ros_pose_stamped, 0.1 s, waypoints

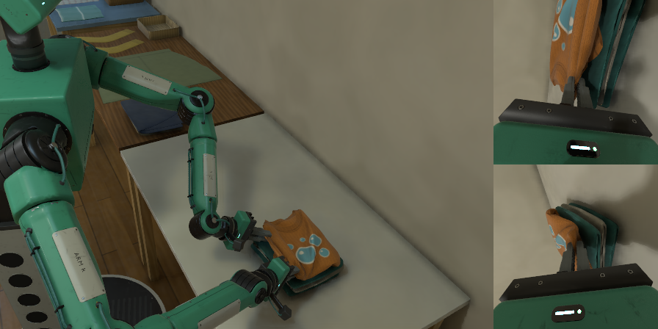R 661 -289 90, 73 49 -47, -45 -17 -88, 5. L 614 -148 91, 88 11 -47, -44 -17 -88, 6. Base. Camera 358 -998 1045, 17 77 -61, 98 -18 4
right_pose: {position: {x: 0.6608, y: -0.2892, z: 0.0901}, orientation: {x: -0.732, y: 0.446, z: -0.215, w: 0.467}}
right_gripper: {position: 0.0053}
left_pose: {position: {x: 0.6144, y: -0.1485, z: 0.0907}, orientation: {x: -0.673, y: 0.529, z: -0.365, w: 0.367}}
left_gripper: {position: 0.0065}
base: {forward: 0.0000, left: 0.0000, turn_left: 0.000}

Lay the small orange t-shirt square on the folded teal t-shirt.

right_pose: {position: {x: 0.6556, y: -0.2907, z: 0.0876}, orientation: {x: -0.732, y: 0.446, z: -0.215, w: 0.467}}
right_gripper: {position: 0.0045}
left_pose: {position: {x: 0.6098, y: -0.1504, z: 0.0877}, orientation: {x: -0.674, y: 0.531, z: -0.363, w: 0.365}}
left_gripper: {position: 0.0047}
